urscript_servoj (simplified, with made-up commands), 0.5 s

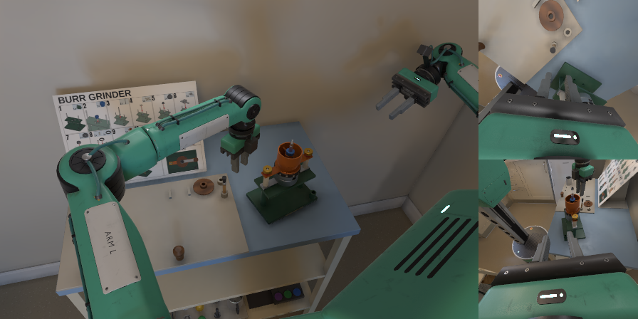R joints 92 47 -84 52 -31 107 -92, 666 -346 303, -31 82 -48, 93 36 1, 36. L joints 97 20 -96 80 97 -87 -80, 659 58 164, 0 0 -100, 65 -76 0, 28. Torso joints 588. Base. Camera 26 197 841, 69 -15 -71, -18 -98 3
right: servoj([1.6125, 0.8224, -1.4664, 0.9155, -0.5436, 1.8634, -1.6070])
right: rq_move(172)
left: servoj([1.6895, 0.3512, -1.6799, 1.4038, 1.6902, -1.5155, -1.3898])
left: rq_move(189)
set_torso([0.588])
set_base([0.000, 0.000, 0.0000])

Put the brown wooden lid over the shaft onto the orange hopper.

right: servoj([1.6140, 0.8237, -1.4657, 0.9156, -0.5428, 1.8652, -1.6060])
left: servoj([1.5906, 0.4429, -1.7329, 1.2659, 1.6333, -1.4156, -1.6252])
set_torso([0.587])
set_base([0.000, 0.000, 0.0001])
